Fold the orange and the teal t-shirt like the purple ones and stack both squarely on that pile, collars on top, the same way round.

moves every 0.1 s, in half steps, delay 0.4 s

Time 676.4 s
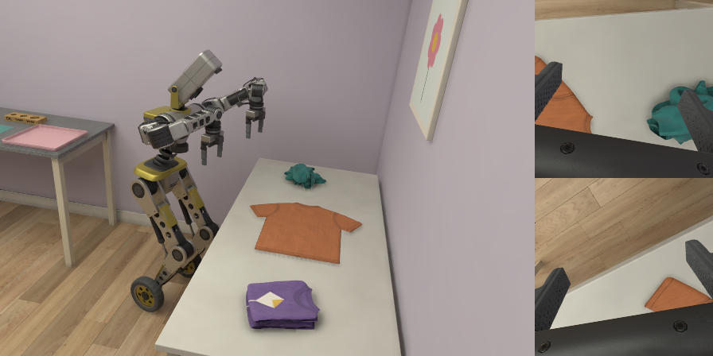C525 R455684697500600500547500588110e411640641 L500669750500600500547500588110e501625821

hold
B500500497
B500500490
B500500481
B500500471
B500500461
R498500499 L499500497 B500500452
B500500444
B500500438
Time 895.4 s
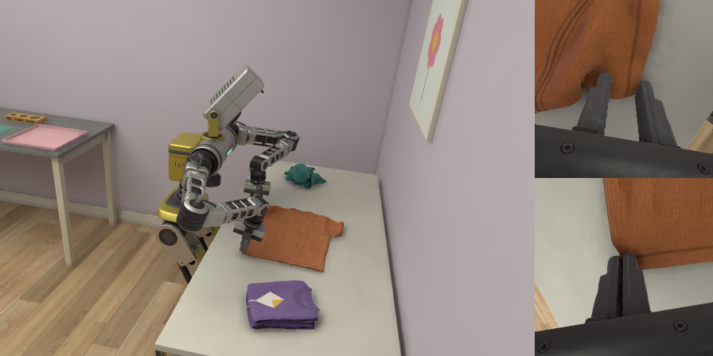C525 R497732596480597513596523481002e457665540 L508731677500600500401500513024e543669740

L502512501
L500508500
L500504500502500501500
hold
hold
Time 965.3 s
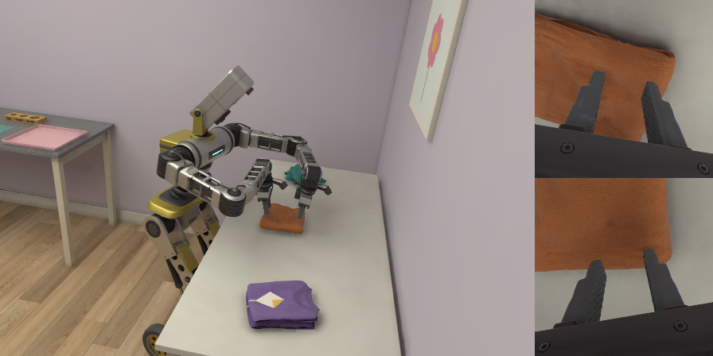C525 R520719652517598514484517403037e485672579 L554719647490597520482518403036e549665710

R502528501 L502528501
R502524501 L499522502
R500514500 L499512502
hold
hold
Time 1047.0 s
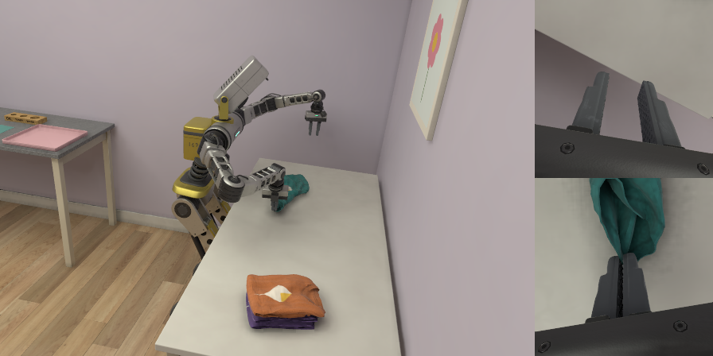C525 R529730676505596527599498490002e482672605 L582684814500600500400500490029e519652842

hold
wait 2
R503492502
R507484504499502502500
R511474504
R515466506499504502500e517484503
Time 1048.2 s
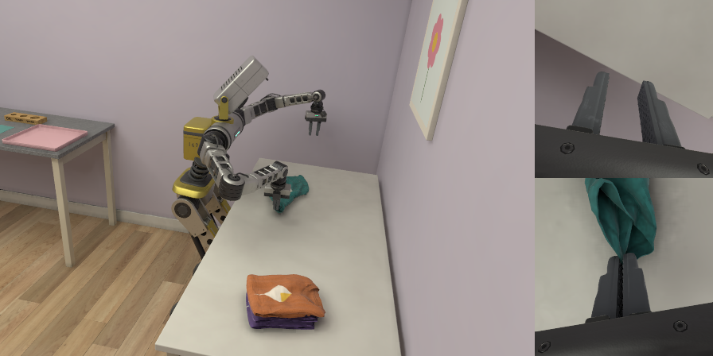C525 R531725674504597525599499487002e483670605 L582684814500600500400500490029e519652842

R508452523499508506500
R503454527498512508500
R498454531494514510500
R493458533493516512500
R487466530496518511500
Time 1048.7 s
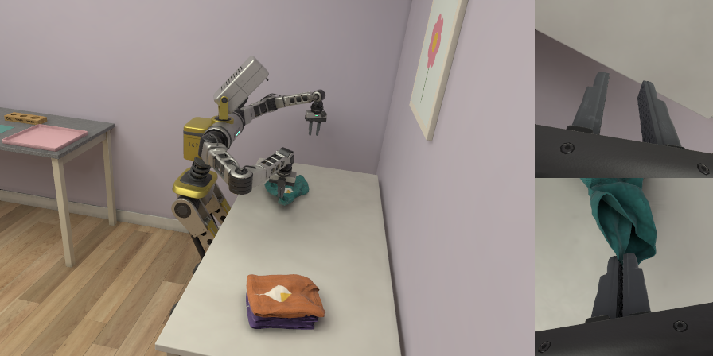C525 R534712679501597524598504482002e491665608 L582684814500600500400500490029e519652842

R484484523496518511500
R479502516494518510500
R472520512494518510500
R466532511494516510500
R462544510494516510500
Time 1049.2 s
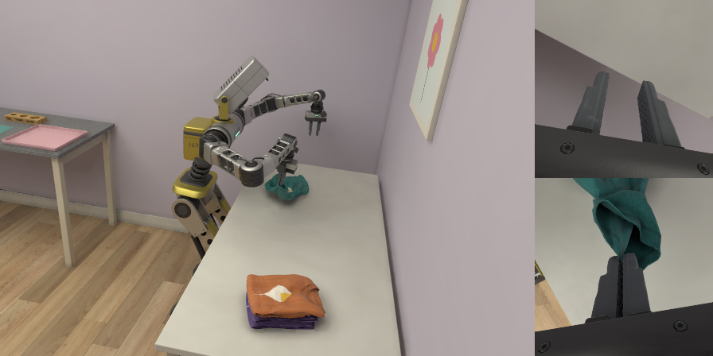C525 R533701687494598520594512467002e501660614 L582684814500600500400500490029e519652842

R459550511492518509500
R458552508493518508500
R458552508493518508500
R460550505493516508500
R463546504492516507500
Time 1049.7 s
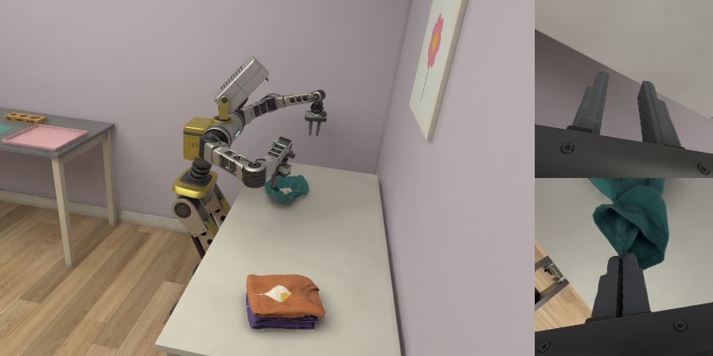C525 R524709690487598515585519451002e503661616 L582684814500600500400500490029e519652842

R466542503493516505500
R468540503493512505500
R474536501494510503500
R478528501494510503500
R481522501e502504504
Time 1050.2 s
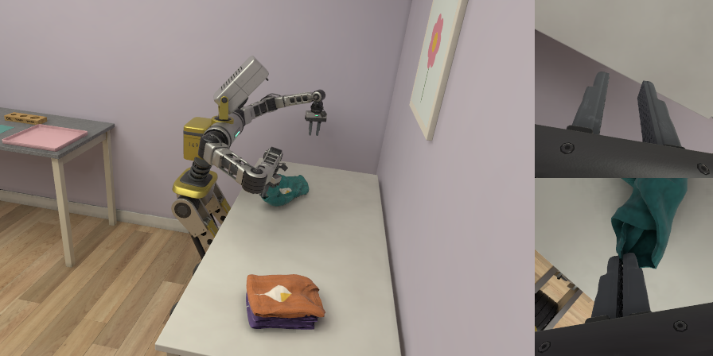C525 R513722692483598511575520437002e503668617 L582684814500600500400500490029e519652842

R487516499497504501500
hold
hold
R500500500
hold
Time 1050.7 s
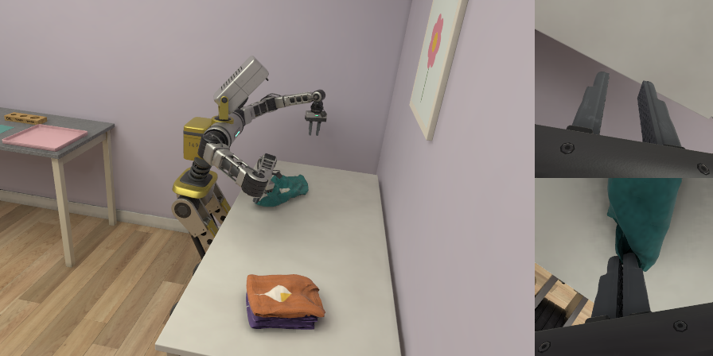C525 R507730693481598507569519430002e504672618 L582684814500600500400500490029e519652842

hold
R498492496501498503520
R493486492501496503500
R492482491499496502500
R493482492499496502500
R493484492501496503500
R492484491501496503500
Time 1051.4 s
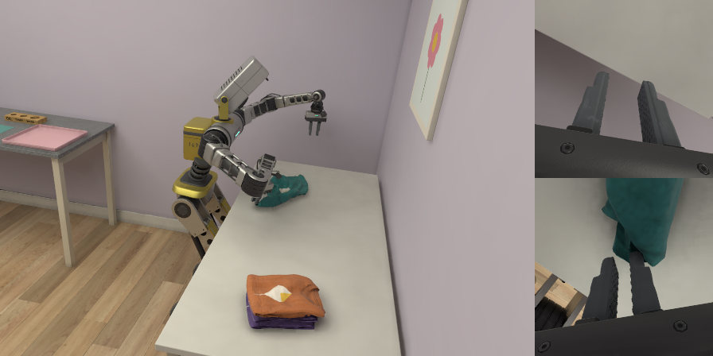C525 R506730692480598507569519430022e504672618 L582684814500600500400500490029e519652842

hold
hold
R500500500
hold
hold
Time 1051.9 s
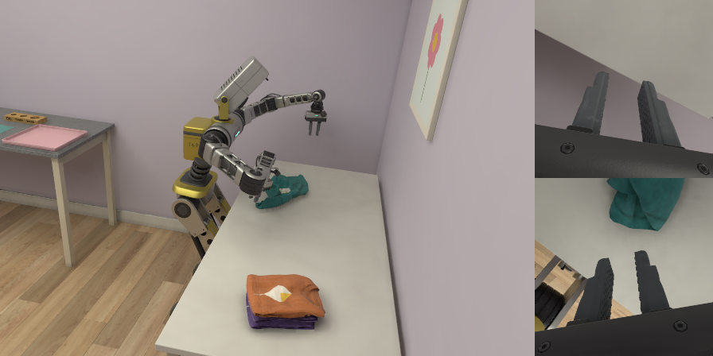C525 R504725689478597506571520432022e502669616 L582684814500600500400500490029e519652842

R500494500501496498500 L501502494500496500494
R503486499501490498500 L501504487500492500500
R505478499501486498500 L501506478500486500500
R506472497504482498500 L502508473500482500500
R506466497505478496500 L503510467500476500500
R509462496505474496500 L504514461500470500500e513494489
R513460498505470496500 L503516455500468500500
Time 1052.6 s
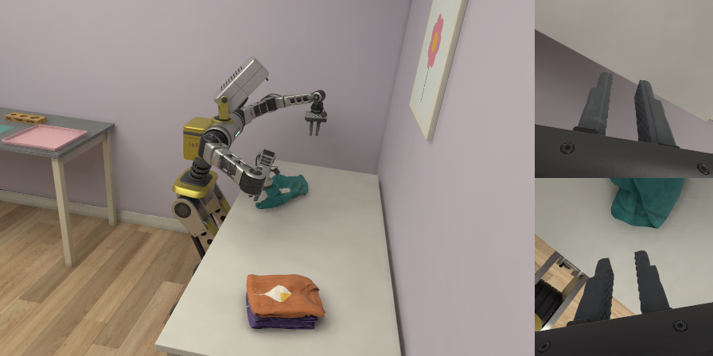C525 R504724689478597506573520435022e502668616 L582684813500600500401500487023e520652842

R514464496505468496500 L501518454500466500500
R515474497506468494500 L500522456500464500500
R516482496506468494500 L500522456500464500500
R518492497503468495500 L498522455500466500500
R519498499501468494500 L497522457500466500500
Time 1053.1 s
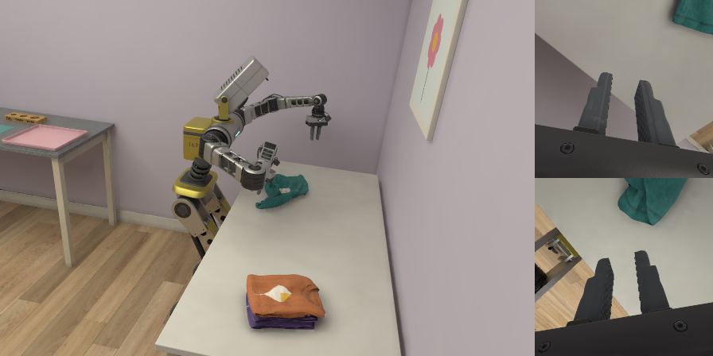C525 R507714689481598505587519454022e502663615 L583688803500600500407500464023e523652839

R521500503501468494500 L496524459500464500500
R523500504501468494500 L495524460500464500500
R525502505501468494500 L493526459500464500500
R526504508501468494500 L492528461498464499500
R526504511501468494500 L491530463500466500500
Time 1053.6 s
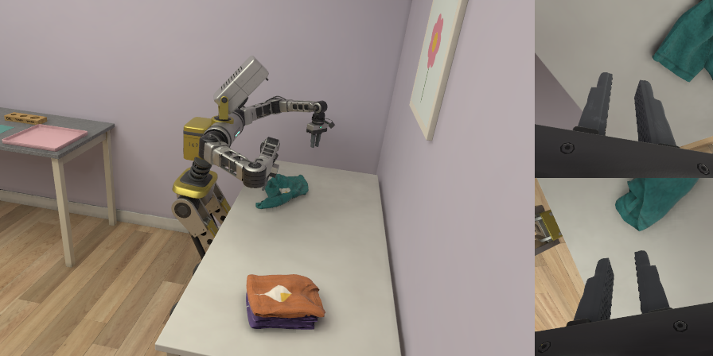C525 R511710688485599503597516483022e503662616 L582694791500600501424500435023e527653836

R530504513501468494500e515494513 L491532463500464500500
R531504514501468494500 L491532463500464500500
R533504515501468494500 L491534463498464499500
R534508517501468494500 L490536464500464500500
R536510521501468494500 L490536464499466502500
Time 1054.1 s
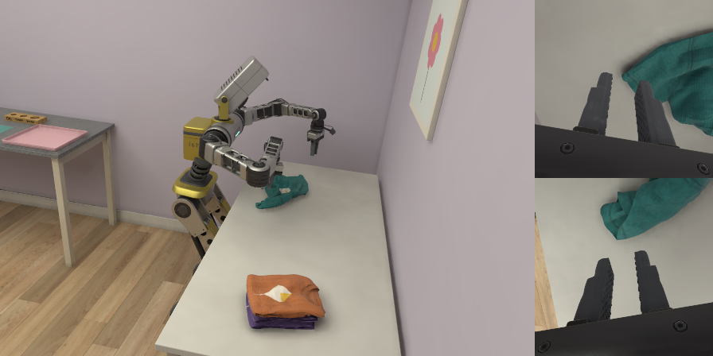C525 R518711690490599501599510514022e507662620 L580701780500600501449501414023e531655832

R535510520501470494500 L491536467500468500500e510504487
R533510519503472495500 L491534472498470499500
R529508517503476495500 L491528476500472500500
R526508515500480496500 L491526479500478500500
R519508511499484497500 L493520484500484500500
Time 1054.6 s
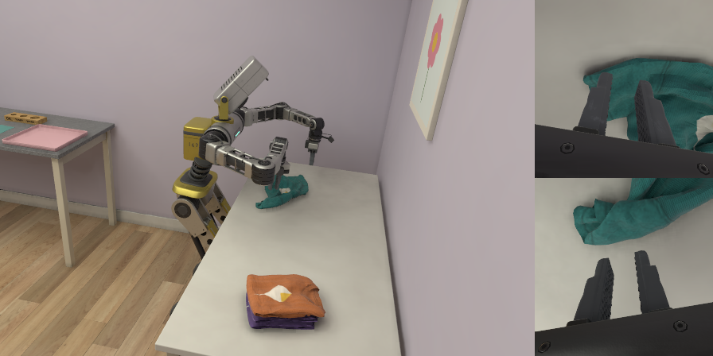C525 R527713694495600499590504543022e512662625 L578711770500600501481501402023e535659828

R514506508501490498500 L496514491500488500500
R507502504501496498500 L499506495
hold
hold
R497514498 L497512498500502500500
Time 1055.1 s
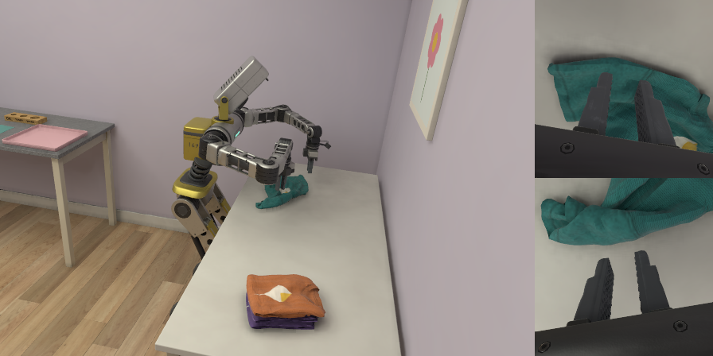C525 R535715698499600500579501562022e516663629 L575718764500600501504501400023e537660825

R495530497 L495524497500504500500
R493536496 L495530497500504500500
R493536496 L495528497500504500500
R495536497 L495528497498504499500
R495534497500502500500 L495528497497506501500
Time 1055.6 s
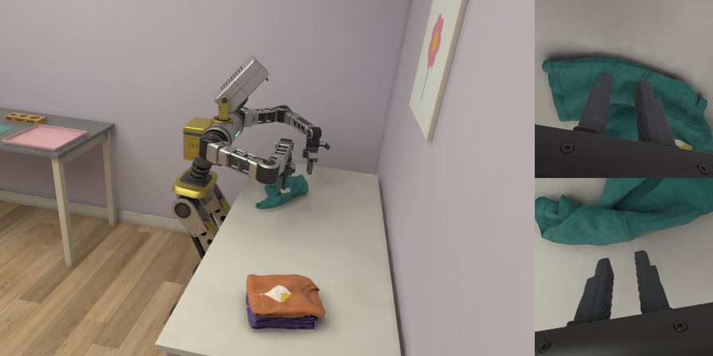C525 R536716699500600500578500563022e516664630 L575720763500600501506501400023e537661824

R493536496 L495528497
R495536497 L495528497500504500500
R495534497 L495528497500504500500
R495532497 L495526497500504500500
R497520498 L497518498
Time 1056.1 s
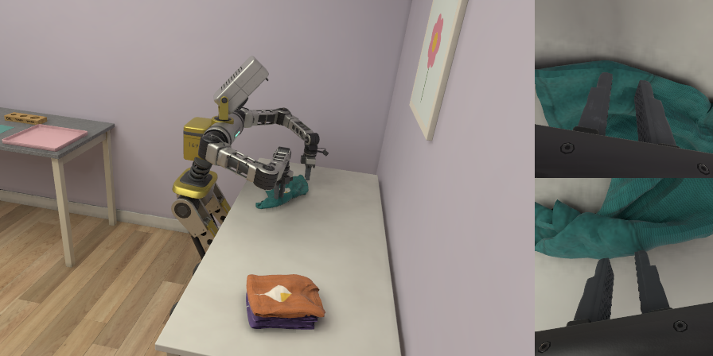C525 R534726698500600500578500563022e514669629 L573728762500600500502500400023e537664824

hold
hold
hold
hold
hold
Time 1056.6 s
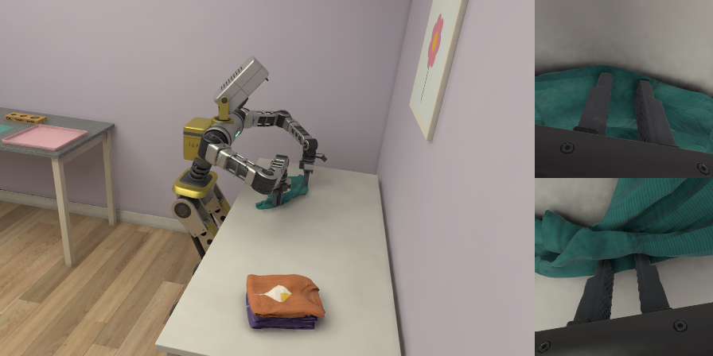C525 R533735697500600500578500562022e513674628 L572735761500600500499500400023e537667824

hold
hold
R500502500
R500504500 L500502500
R500506500 L500504500
R500506500
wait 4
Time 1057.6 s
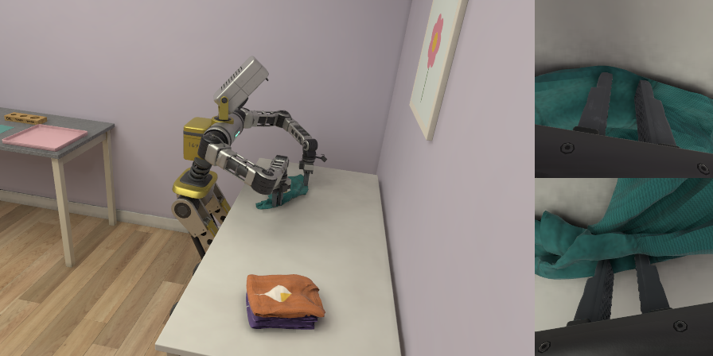C525 R533735697500600500578500562022e513674628 L572735762500600500499500400023e537668824

hold
R498502499500502500490 L500500500500500500490
R500502500500502500490 L500502500500500500490
R500504500500500500493 L500502500500500500494
R500504500500500500494 L500502500500500500493
R500504500500500500495
L500502500500500500495
hold
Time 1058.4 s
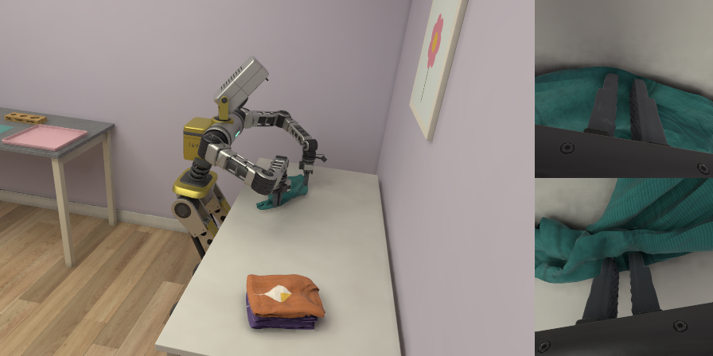C525 R532735697500600500579500562012e513674628 L572735761500600500499500400013e537668824

L500502500
hold
L500504500
R500506500
L500502500
hold
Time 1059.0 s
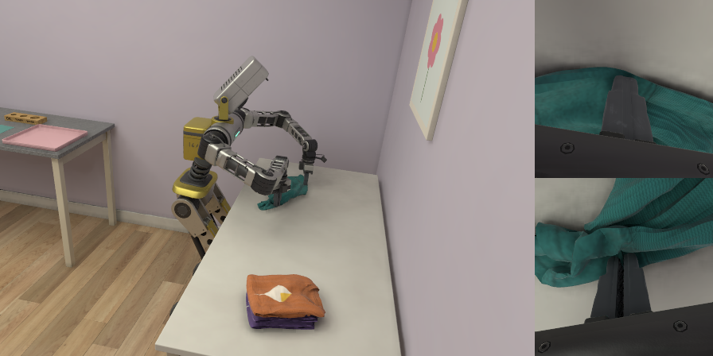C525 R533735697500600500579500562003e513674628 L572736761500600500499500400000e537668824

R500504500
hold
hold
hold
hold
R500506500
hold
hold
R500504500
hold
hold
hold
R500506500
hold
hold
L500504500
R500504500
L500502500
hold
R500506500
hold
hold
R500504500
hold
hold
hold
R500506500
hold
hold
hold
R500504500
hold
hold
hold
R500506500
hold
hold
hold
R500504500
hold
hold
hold
R500506500
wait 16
L500494500
L500488500
L502484501
L502484501
hold
hold
hold
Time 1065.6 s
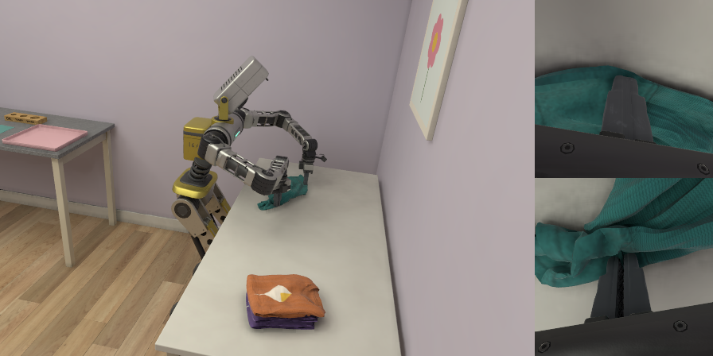C525 R533736697500600500579500562003e513674628 L572735762500600500499500400000e537667824

L500500500500500500540
L500500500500500500540
L500500500500498500540
L499500502500498500515
hold
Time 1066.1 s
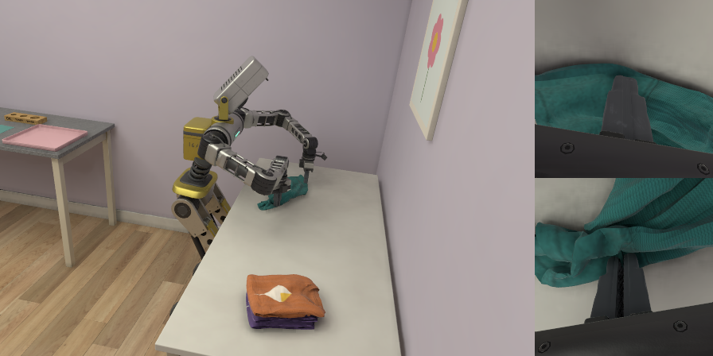C525 R533736697500600500579500562003e513674628 L572733762500600500499500400000e537667824

hold
L502502501502498501500
hold
L500500500500498500500
L500500500
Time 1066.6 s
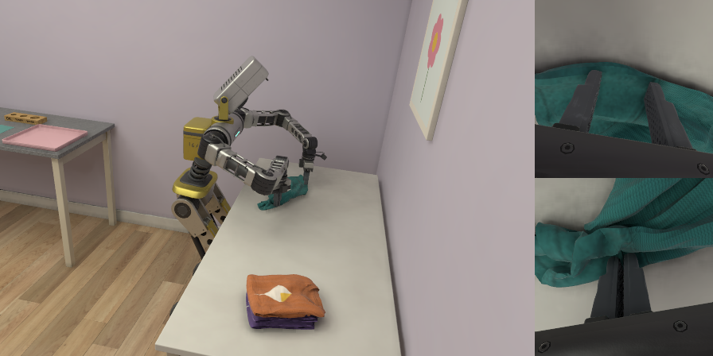C525 R533736697500600500579500562003e513674628 L572733762500600499500499400042e537667824

hold
L500502500
L500504500
L500504500
L500504500
L500506500
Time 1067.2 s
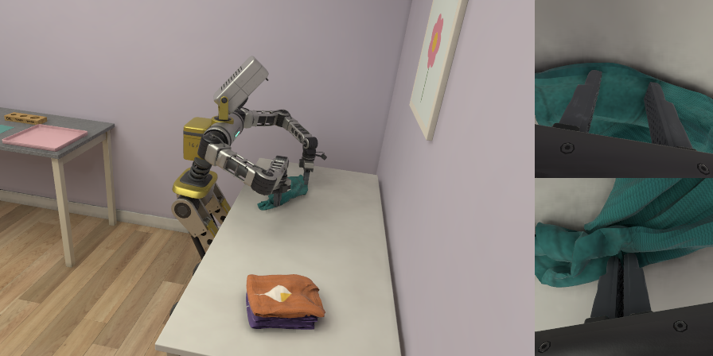C525 R533736697500600500579500562003e513674628 L572733762500600500501500400042e537667824

L500506500
L500506500
hold
hold
hold
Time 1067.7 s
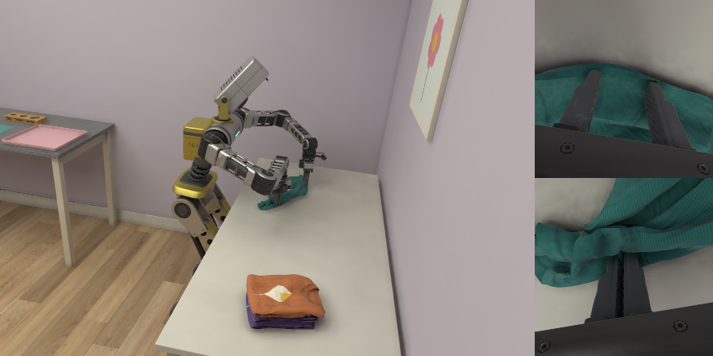C525 R533736697500600500579500562003e513674628 L572734762500600500501500400042e537667824

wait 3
L500502500
L500504500
hold
L502504501
L502506501
hold
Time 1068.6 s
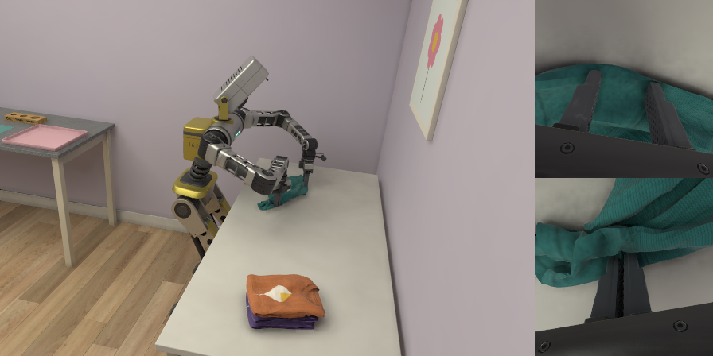C525 R533736697500600500579500562003e513674628 L572735762500600500501500400042e537667824

hold
L501504498
hold
L500504500
L500504500500498500500
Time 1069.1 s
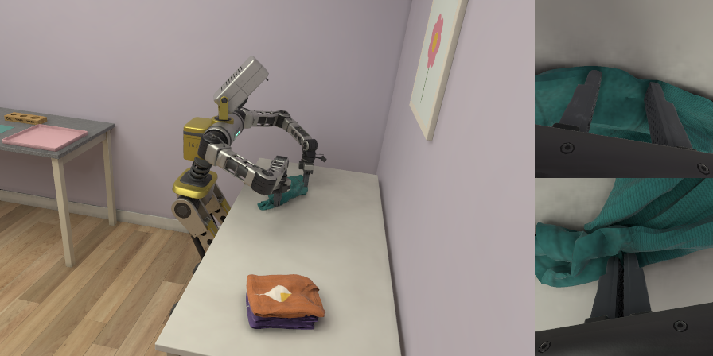C525 R533736697500600500579500562003e513674628 L572736762500600500501500400042e537668824

hold
hold
hold
hold
hold
L500504500500500500490
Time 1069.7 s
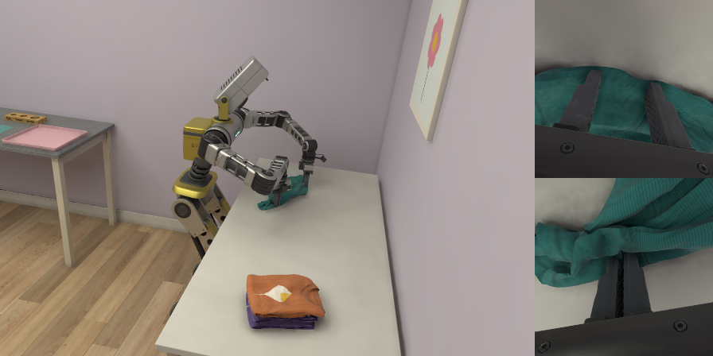C525 R533736697500600500579500562003e513674628 L572736762500600500502500400042e537668824

L500506500500500500490
L500506500500500500490
L500506500500500500490
L500508500500500500490
L499508502500500500490
L499508502502500501491
L499508502502500501493
L499508502499500502495
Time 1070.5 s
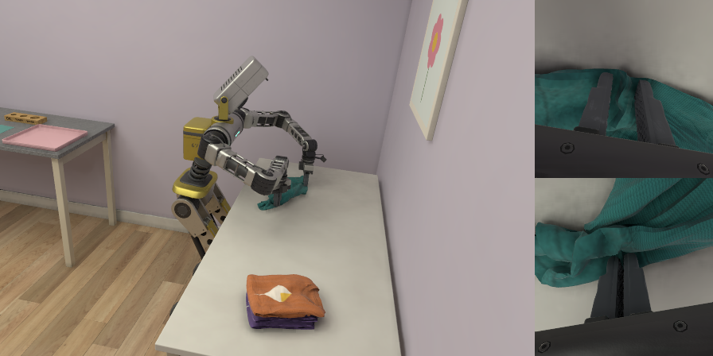C525 R533736697500600500579500562003e513674628 L572736762500600500502500400023e537668824

hold
hold
L499510502502500501500
hold
hold
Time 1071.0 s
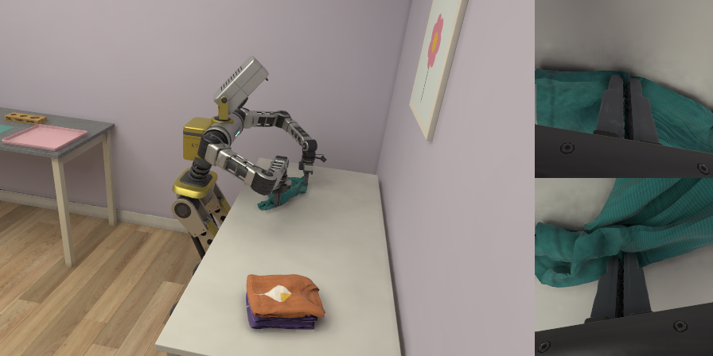C525 R533736697500600500579500562003e513674628 L572736762500600500502500400004e537668824

hold
L499508502
hold
hold
hold
hold
hold
L499510502
hold
hold
L499508502
hold
hold
hold
hold
L499510502
hold
hold
L499508502
hold
hold
hold
L499510502
hold
hold
L499508502
hold
hold
hold
L499510502
hold
hold
L499508502
hold
hold
hold
L499510502
hold
hold
L499508502
hold
hold
hold
L499510502
hold
hold
L499508502
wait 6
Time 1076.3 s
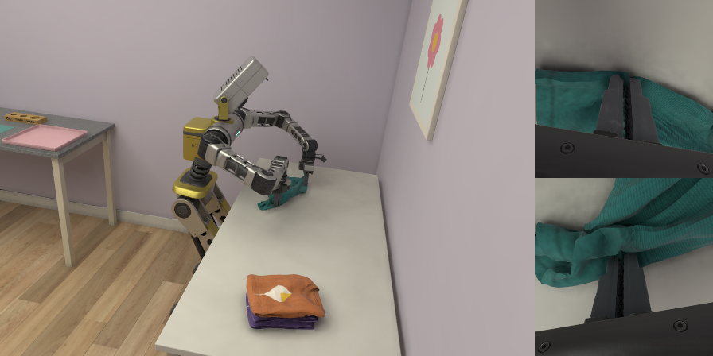C525 R533736697500600500579500562003e513674628 L572736762500600500502500400004e537668824

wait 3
R497498501 L499502502500502500500
R497490501502500501500 L499494502
R500480500503500499495 L499482502500504500500
R500474500504500498500 L500472500501506498500
R498468499504500498500 L501466498501506498500
R497462498504500498500 L502462497501506498500
R497458498505502499500 L502458497500508500500
R497454498505502499500 L503452495498510499500
R497448498505502499500 L504446493499510497500
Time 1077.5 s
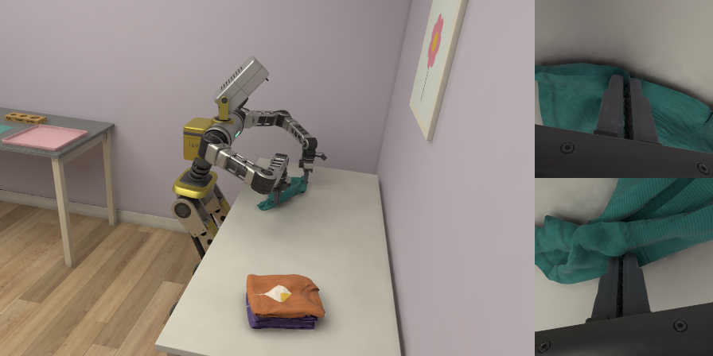C525 R532732697501600502579498562002e512673627 L572732762501600500499500400004e537667824

R495442497505502499500 L505442491500512496500
R496438495508502498500 L504438489499514497500
R494436494511504497500 L506434485499516497500
R492432493513506498500 L508432482500516496500
R492430491513506501500 L509432480500518493500
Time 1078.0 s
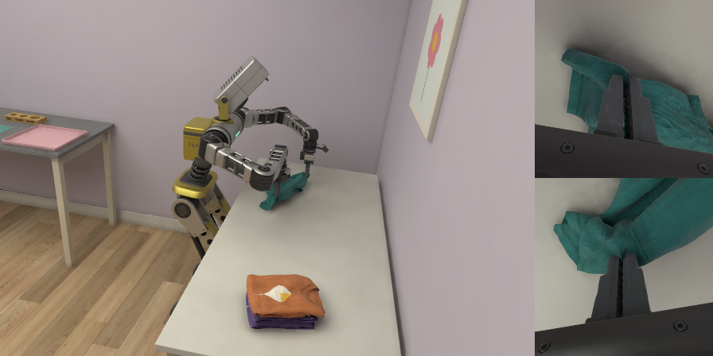C525 R531720697503600507579494561002e510667624 L572720761502600500491500400004e537662825

R491430488513508501500 L513430473498520492500
R490428485516510500500 L516428468499522490500e512460472
R489428482518512501500e461474471 L519428460499522490500e514462469
R489430480519514504500 L519428455499524490500e515466462
R488430477518514506500 L520430449498524487500
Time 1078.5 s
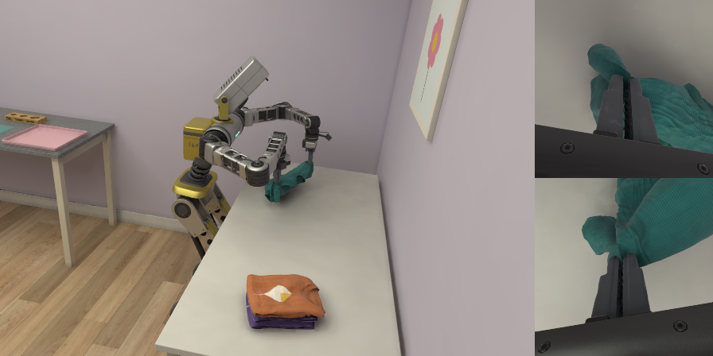C525 R529701695505598517581486556002e505660618 L574702756507600499476500403004e539655822

R487432474518514506500 L519432446498524487500
R488432472519514507500 L520432442496524486500
R486434471519516507500 L519434439496524484500
R486436471518516508500 L518436437496524484500
R485440473517516510500 L515440437496524484500
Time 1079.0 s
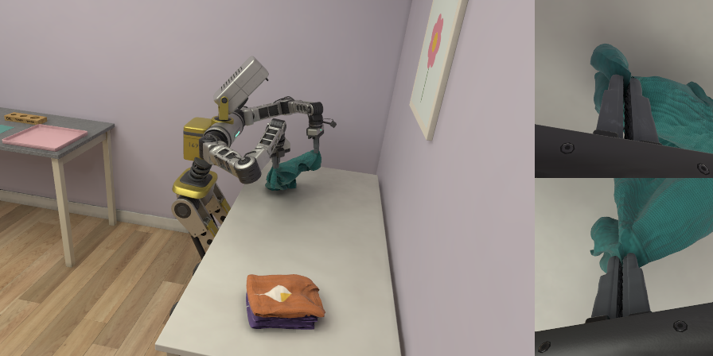C525 R526682690506595532588480544002e495654610 L579682745516599495456502410004e542646812

R486444471517514510500 L515444437496524484500
R486446471515514511500 L513446438494524483500
R485450470514514512500 L509450436494524483500
R485452470514512512500e473492491 L509452436494522483500
R486452469513512514500e474490492 L509452432491520483500
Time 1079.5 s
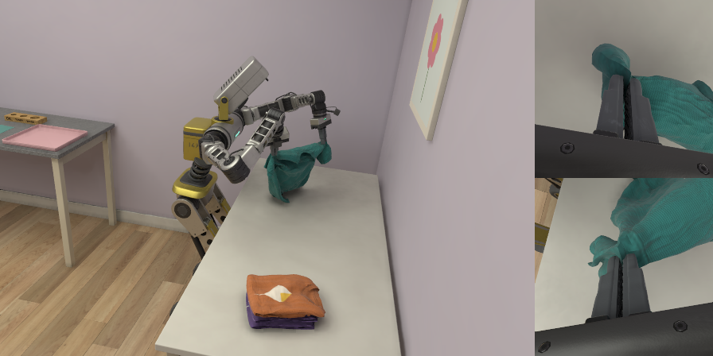C525 R522664682506588547594480527002e485652605 L584664728527595486437507423004e545637799

R486454469512510516500 L507452428491520483500
R484456468512510516500 L506456425491520483500
R482456467509510517500 L506458422490520481500
R483458465509508517500 L505458420490520481500
R483460465509508517500 L504458417489518482500
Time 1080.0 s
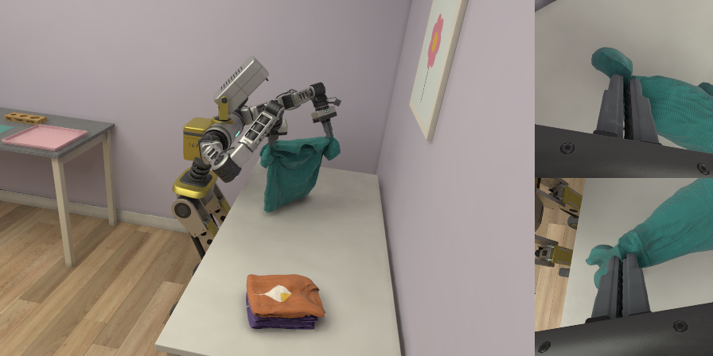C525 R518650674503581558598488512002e477650602 L587650711537589474423514437004e544632787

R484462463509508517500 L502462413489518482500
R484464463507508516500 L499464414489518482500
R485468466507506516500 L499466418491516483500
R484472468507506516500 L498472423492514486500
R485476470505506515500 L495476428491514488500
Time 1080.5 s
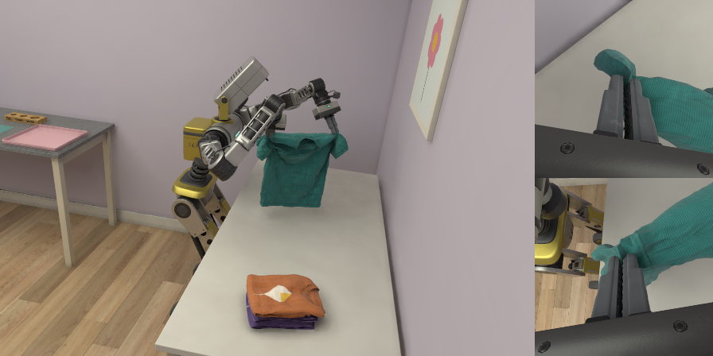C525 R514638664496575566600502503002e474649602 L588639689545579459416522451004e542628772

R487480474505506512500e489492498 L494478434491512488500
R490482478504504509500e476482498 L495480441494510487500
R490484478504504509500e469474498 L494484446494510490500
R490488481504504509500e466476499 L495488453495508493500
R493490484503504506500e465474501 L497490461497506494500
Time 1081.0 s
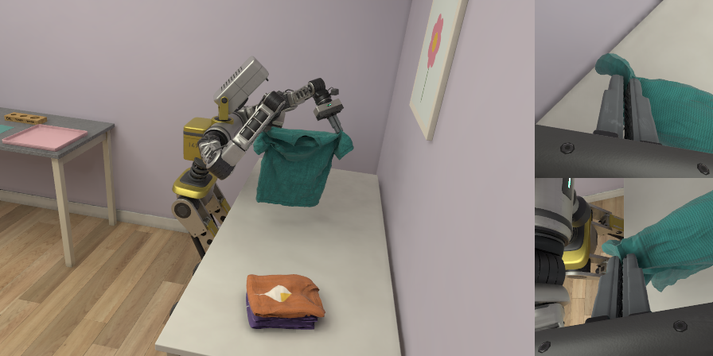C525 R509629655490569571599517497002e473648602 L587630667547569446413530462004e537626756

R494492487504504505500e467476502 L497492468497506494500
R494494490502502504500e476482502 L495492476497506494500
R499496495e487490502 L498496487
hold
R500500500
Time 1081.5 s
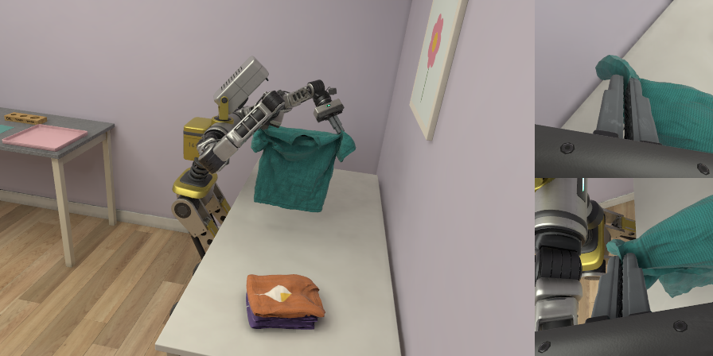C525 R507625650487566574597525494002e465641601 L585626653548563438412535468004e530626744

hold
hold
hold
hold
hold
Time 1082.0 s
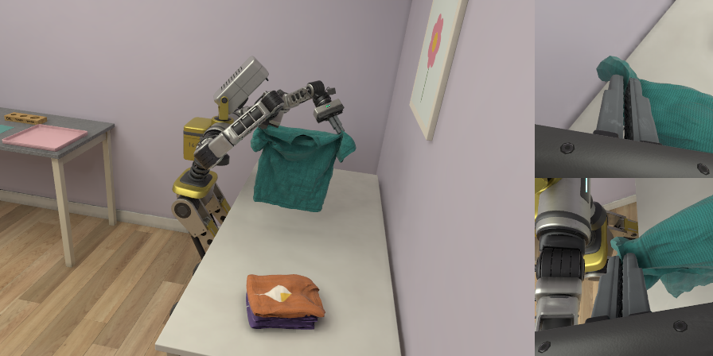C525 R506624648487565575596526494002e462639602 L584625650548560436412537469004e527626741

hold
hold
hold
hold
hold
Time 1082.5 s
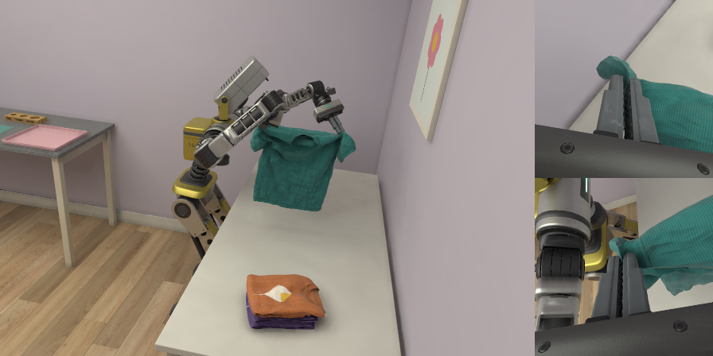C525 R506624648487565575596526494002e462639602 L584625650548560436412537469004e527626741

hold
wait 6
R500504504 L501504503
R499510509 L499508506502500501500
R502512513 L501510510
R500514516499500502500 L500512512502500501500
